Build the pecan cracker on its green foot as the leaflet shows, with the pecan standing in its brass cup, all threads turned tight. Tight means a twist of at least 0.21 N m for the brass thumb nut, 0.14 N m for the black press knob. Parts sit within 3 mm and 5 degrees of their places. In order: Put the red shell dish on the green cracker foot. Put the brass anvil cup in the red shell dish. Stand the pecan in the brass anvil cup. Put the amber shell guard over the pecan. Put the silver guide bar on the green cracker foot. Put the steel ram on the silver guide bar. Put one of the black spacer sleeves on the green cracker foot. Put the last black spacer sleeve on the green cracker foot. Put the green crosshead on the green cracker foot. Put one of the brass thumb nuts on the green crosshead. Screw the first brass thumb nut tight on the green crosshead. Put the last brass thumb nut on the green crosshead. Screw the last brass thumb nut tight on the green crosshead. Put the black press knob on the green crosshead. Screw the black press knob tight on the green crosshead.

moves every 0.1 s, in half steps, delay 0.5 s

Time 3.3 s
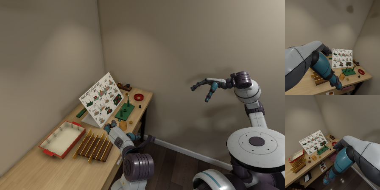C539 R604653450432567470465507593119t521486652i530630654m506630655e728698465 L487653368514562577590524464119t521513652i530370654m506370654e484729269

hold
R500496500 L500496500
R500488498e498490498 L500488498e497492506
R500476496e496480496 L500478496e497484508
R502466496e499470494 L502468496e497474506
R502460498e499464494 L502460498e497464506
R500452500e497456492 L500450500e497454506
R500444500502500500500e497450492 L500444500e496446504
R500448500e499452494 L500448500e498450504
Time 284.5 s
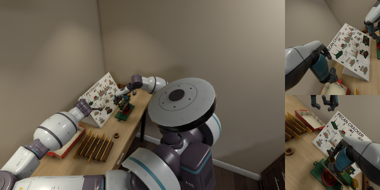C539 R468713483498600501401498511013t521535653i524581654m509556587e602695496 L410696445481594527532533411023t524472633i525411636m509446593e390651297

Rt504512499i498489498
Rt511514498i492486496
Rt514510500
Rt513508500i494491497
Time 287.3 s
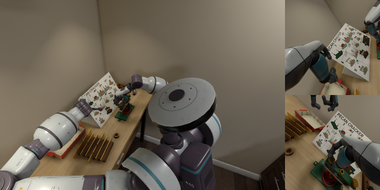C539 R468713483498600501401498511000t505545653i539571654m509556587e602695496 L410695445481594527532533411023t524472633i525411636m509446593e390651297

Rt514513496i493489496
Rt513515496
R500500498i497486496
Rt503499499i497502500
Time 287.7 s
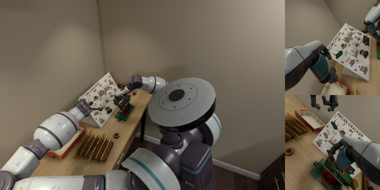C539 R468713483498600501401498511004t509541653i536574654m509556587e602695496 L410696445481594527532533411023t524472633i525411636m509446593e390651297

Rt501496499i498505500
Ri500505499
Rt494498500i506502500
Rt487502500i513498500
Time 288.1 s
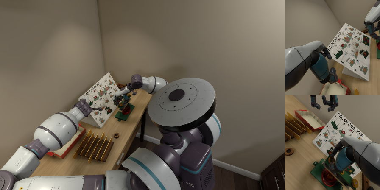C539 R468713483498600501401498511010t518537653i526579654m509556587e602695496 L410696445481594527532533411023t524472633i525411636m509446593e390651297

Rt483507500i516493500
Rt485509500i513491500
Rt495511500i505490499
Rt506513499i497488498
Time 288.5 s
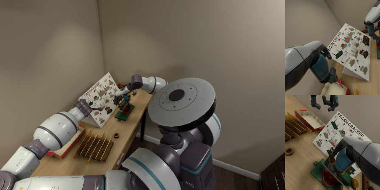C539 R468713483498600501401498511015t521534653i524583654m509556587e602695496 L410695445481594527532533411023t524472633i525411636m509446593e390651297

Rt512515498i492485496
Rt514509499i493490497
Ri494491497
Rt514508499i494491496
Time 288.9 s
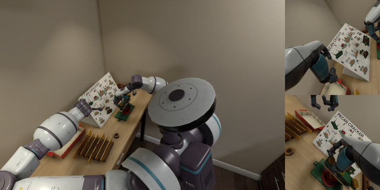C539 R468713483498600501401498511008t504538653i541578654m509556587e602695496 L410695445481594527532533411023t524472633i525411636m509446593e390651297

Rt514510498i494491496
Rt514511497i493491496
Rt515512496i493490495
Rt515513495i493489495
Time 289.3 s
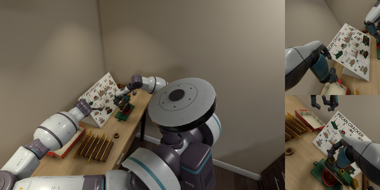C539 R468713483498600501401498511000t505545653i539571654m509556587e602695496 L410695445481594527532533411023t524472633i525411636m509446593e390651297

Rt514514495i494488495
Rt512515495
Rt504500500i496501500
Rt502497500i499504500
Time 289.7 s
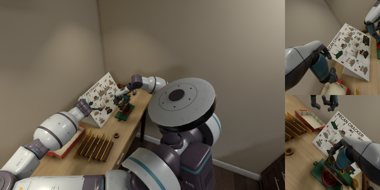C539 R468713483498600501401498511005t510540653i535575655m509556587e602695496 L410696445481594527532533411023t524472633i525411636m509446593e390651297

Rt500496500i499505500
Rt497497500i503503500
Rt490500500i510500500
Rt484506500i515494500
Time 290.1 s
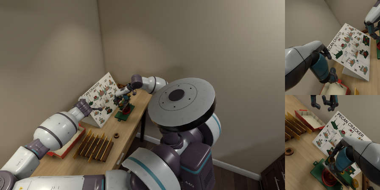C539 R468713483498600501401498511010t520537653i525579654m509556587e602695496 L410696445481594527532532411023t524472633i525411636m509446593e390651297

Rt484510500i515491500
Rt491510499i508491499
Rt502512499i500489498
Rt510514499i494486497
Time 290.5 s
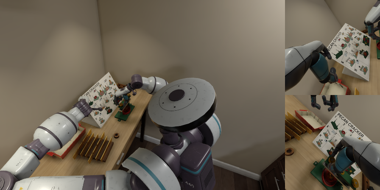C539 R468713483498600501401498511016t521533653i524584654m509556587e602695496 L410695445481594527532533411023t524472633i525411636m509446593e390651297

Rt512514498i492486496
Rt513509499i494491497
Rt514508499
Rt515508498i494492496
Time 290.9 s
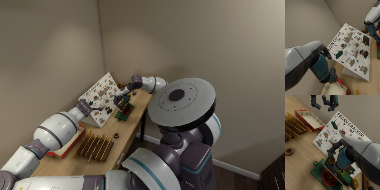C539 R468713483498600501401498511005t503541653i542576654m509556587e602695496 L410695445481594527532533411023t524472633i525411636m509446593e390651297

Rt515510497i493491495
Rt515511496i492491495
Rt514512496i492489495
Rt514514496i494488496
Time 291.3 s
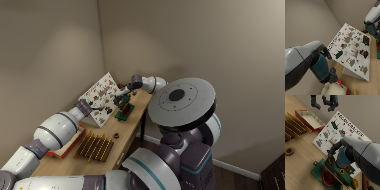C539 R468713483498600501401498511000t505544653i538571654m509556587e602695496 L410695445481594527532533411023t524472633i525411636m509446593e390651297

Ri495487496
Rt511516495
Rt503498499i497503500
Rt501495499i500505500
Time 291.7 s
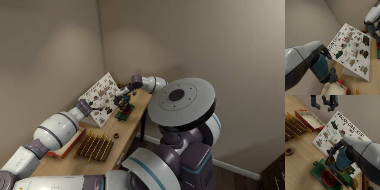C539 R468713483498600501401498511006t512539653i533576654m509556587e602695496 L410696445481594527532533411023t524472633i525411636m509446593e390651297

Rt498496500i502505500
R500500500t492499500i507502500
Rt485504500i513497500
Rt483509500i516492500
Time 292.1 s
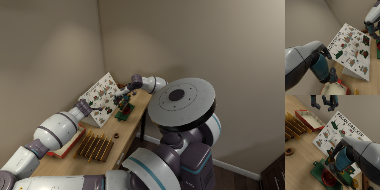C539 R468713483498600501401498511010t521537653i524579654m509556587e602695496 L410696445481594527532533411023t524472633i525411636m509446593e390651297

Rt488510500i512490500
Rt498511500i504490499
Rt507513499i495487497
Rt512514498i492486495
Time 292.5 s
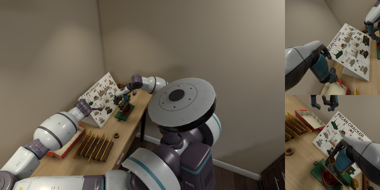C539 R468713483498600501401498511017t519532653i526584654m509556587e602695496 L410695445481594527532533411023t524472633i525411636m509446593e390651297

Rt514509499i494491497
Ri494491497
Rt514508499
Rt513509498i493491496
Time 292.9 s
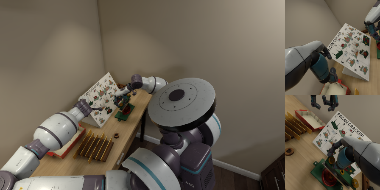C539 R468713483498600501401498511002t503542653i542574654m509556587e602695496 L410696445481594527532533411023t524472633i525411636m509446593e390651297

Rt514511496i492491495
Rt515512496i492490495
Rt514513495i493489495
Rt513515495i495487495
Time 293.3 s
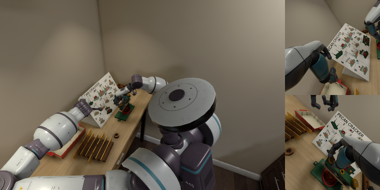C539 R468713483498600501401498511001t507543653i538572654m509556587e602695496 L410695445481594527532533411023t524472633i525411636m509446593e390651297

Rt512516495i497487496
Rt504499500i497502500
Rt501497500i499504500
Rt499496500i500505500
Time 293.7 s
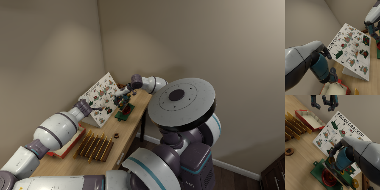C539 R468713483498600501401498511007t513538653i531577654m509556587e602695496 L410696445481594527532533411023t524472633i525411636m509446593e390651297

Rt495498500i505503500
Rt488501500i511499500
Rt484506500i516493500
Rt485509500i515491500
